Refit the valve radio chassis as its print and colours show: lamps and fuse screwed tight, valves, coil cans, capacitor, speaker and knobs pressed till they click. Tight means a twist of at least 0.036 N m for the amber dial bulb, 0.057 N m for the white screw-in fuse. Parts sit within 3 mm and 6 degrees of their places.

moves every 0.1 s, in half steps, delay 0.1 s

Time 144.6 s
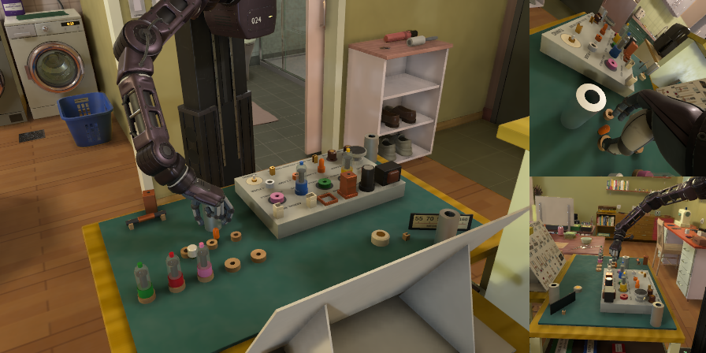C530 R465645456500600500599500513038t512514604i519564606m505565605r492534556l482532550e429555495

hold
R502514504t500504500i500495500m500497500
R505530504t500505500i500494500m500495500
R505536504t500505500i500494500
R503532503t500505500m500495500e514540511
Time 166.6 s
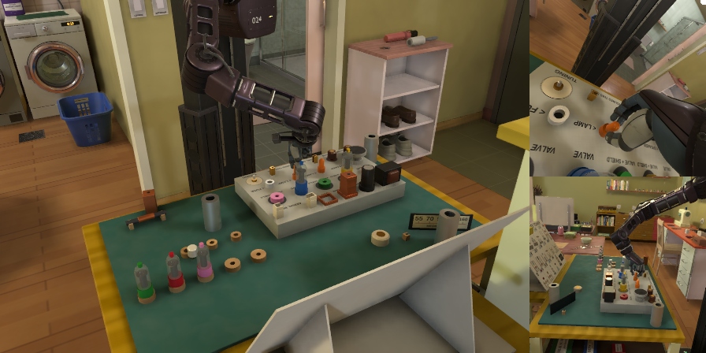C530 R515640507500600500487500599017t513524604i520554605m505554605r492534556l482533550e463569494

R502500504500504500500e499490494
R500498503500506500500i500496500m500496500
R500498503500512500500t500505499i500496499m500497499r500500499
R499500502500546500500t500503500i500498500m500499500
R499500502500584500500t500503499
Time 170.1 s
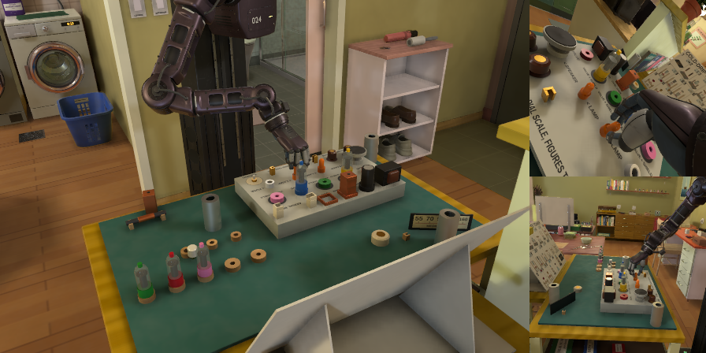C530 R515640508499600499587500450017t512524604i520555605m505554605r492534556l482533550e428588518

R500500503503392500500
R500498500503398500500
R501498498501406498500
R501498496500408500500
R501498498500404500500
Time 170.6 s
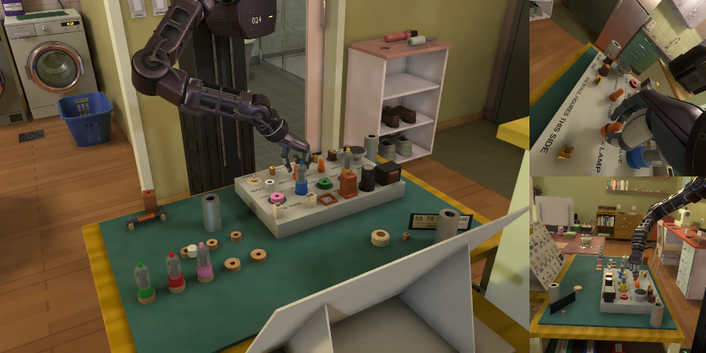C530 R515641507499600499594501535017t513524604i519555605m505555605r492534556l482533550e434570500

R502498501501396498500
R505498504501390498500
R505498504501388498500e587510486
R503498503500388500500e596500483
R503498503500388500500e602482480
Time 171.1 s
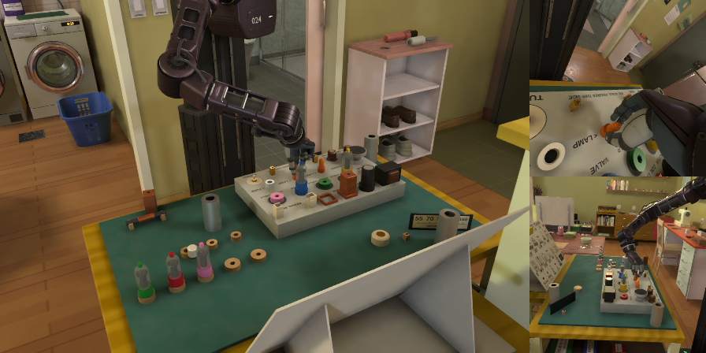C530 R515641507501600500525500597017t513524604i519555605m505554605r492534556l482533550e453571496

R500498503499416502500e578476484
R500498500499458502500
hold
hold
Rt500501500m500499500
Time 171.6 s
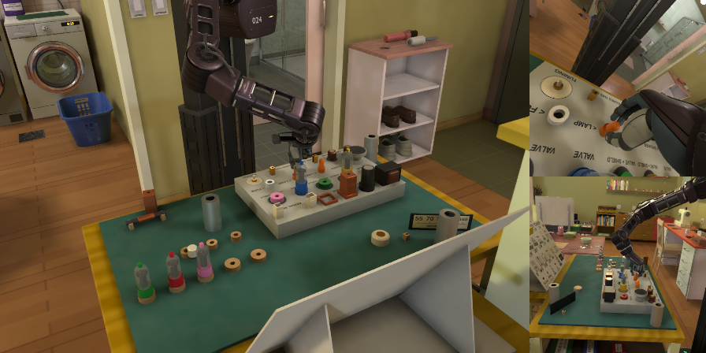C530 R515640507501600500487500599017t513524604i519555605m505554605r492534556l482533550e463568494

Rt500504500i500496500m500495500
R500498503499504502500e501492496
Rt500504500i500496500
R500500503500512500500t500505499m500498499r500500499
R500500503500546500500t501514495i499494498m500493497r500500498l500501498
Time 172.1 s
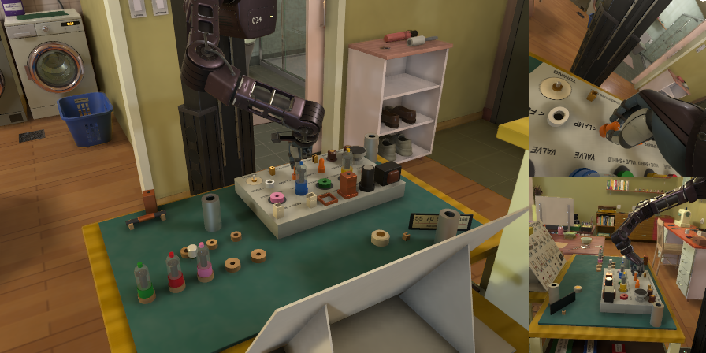C530 R515640507500600500491500600010t513528604i519551605m505550605r492534556l482533550e463567493

R499500502500586500500t502523491i499490496m500490495r500500497l501500498
R497500503500606500500t503521491
R497498503500610500500t503519492r500500497l501500498e416478501
R499498504500604500500t503517493i498492497
R498500506500596500500t503515494i498493497m499494497r500500498l500500498
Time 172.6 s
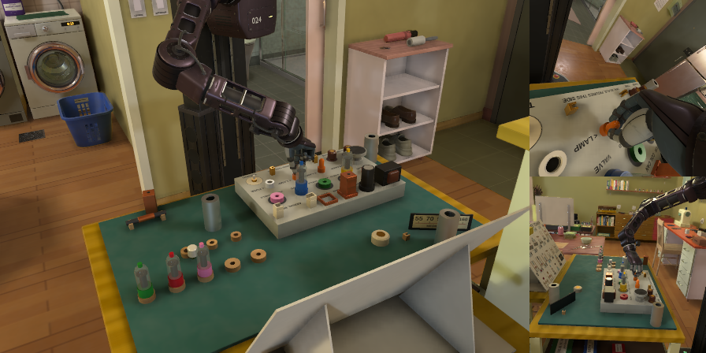C530 R515641507499600499569501572005t512531603i520549605m505548604r492533552l483533547e445564493

R498500506500590500500t503513496i498494498r500500498l500500498
R499498507501582498500t503511496i499495498m500496498r500500498e455506517
R501498508501578498500t503509497r500500498l500500498e449534533
R501498508501582498500t503509497i499495499m500497499r500501498l500501498
R502498507500590500500
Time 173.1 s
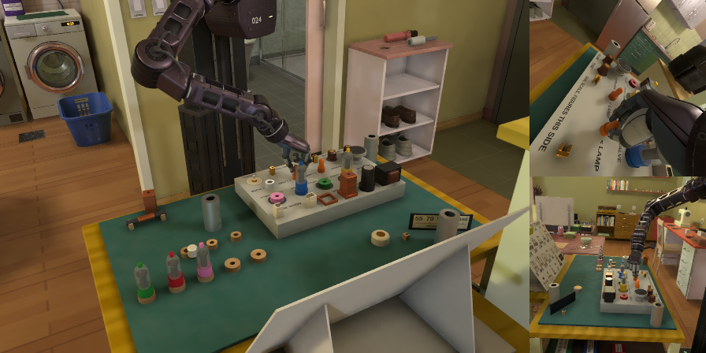C530 R515641507499600500600501506006t512530604i520550605m505548604r492533549l482533544e433568499

R502498507498598499500t504510497m500496498
R503498505498606499500i499495498r499501499l500501499
R502498504498598499500t504509497
R503498503498576499500t504508498m500497499
R503498503498554499500i499496499r500501499
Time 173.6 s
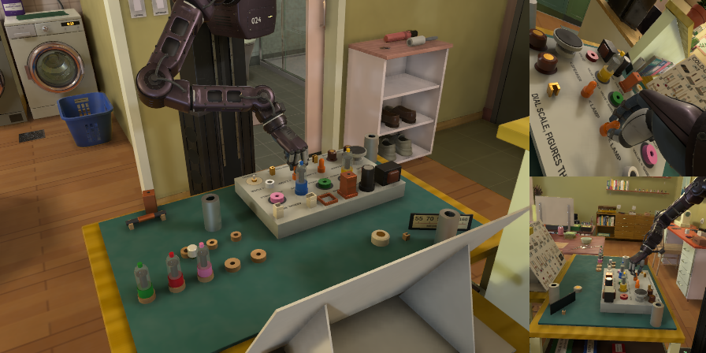C530 R515641507500600500573500432006t512530604i520550605m505548604r491535548l482535543e431586514

R503498503500544500500t503509497i499495498
R506498502500540500500t503509497r500501499e521542543
R509496502500538500500t503507498e522570593
R503498503500526500500i499497499m500498499e515562592
Rt504510497
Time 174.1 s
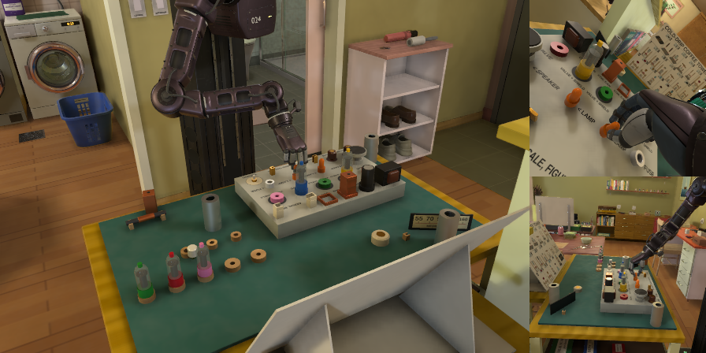C530 R515641508500600501547501412006t512529604i520549604m505548605r492536547l482535543e436599530

hold
hold
R502500501499498502500t502504499i500498499m500499499
R503500503499490502500t499500500i501500500m500501500
R504500501500452500500t500498500i500502500m500503500
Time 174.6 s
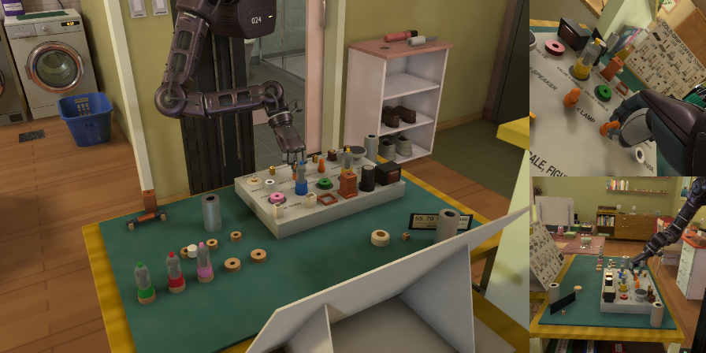C530 R515641508500600500548500412007t513529604i520550605m505548604r492536547l482535543e435599530

R503500503500414500500t500496500i500504500m500504500
R500498500500394500500i499503500
R500500503500390500500i500501500
R502500501500392500500m500502500
R500500500500396500500t500499500i500500501r500498502l500498502
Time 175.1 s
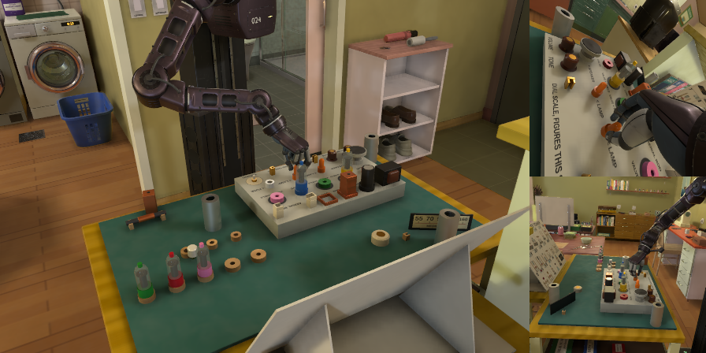C530 R515641508499600499598501481014t513525604i520553605m505552604r492536547l482535543e428579509

R500498497503404500500i500501500r500498503
R498498496503410500500i500501500r500499505l500499504
R500498497500410500500i500501500m501501501
R503498500500402500500r500500502l501500502
R503498503501392498500r500500502l500500501
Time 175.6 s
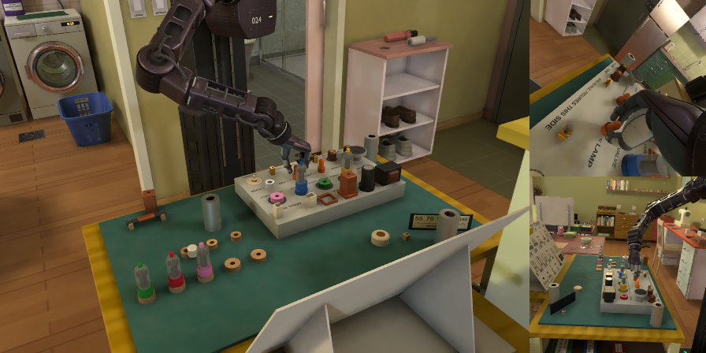C530 R515641507499600499580501560017t513525604i520554605m505554605r492534552l482533547e439569498

R505498504501388498500l500500501e581512486
R503498503500388500500r500500502l500500501
R503498503500388500500r500500502l500500501e599490483
R501500506500400503500l501500501e595476482
R500498503499440502500r500500502l501500501
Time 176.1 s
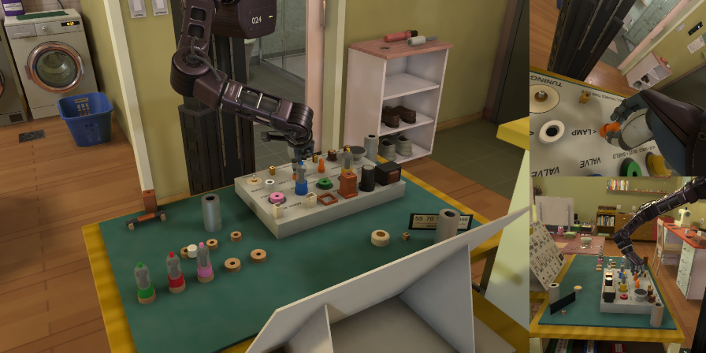C530 R515641507501600501497500600017t513525604i520555605m506555605r492534554l482533548e461569494

R499498502l500500501
Rl500500501
Rl500500501
Rt500504500i500495500m500495500
Re503494497
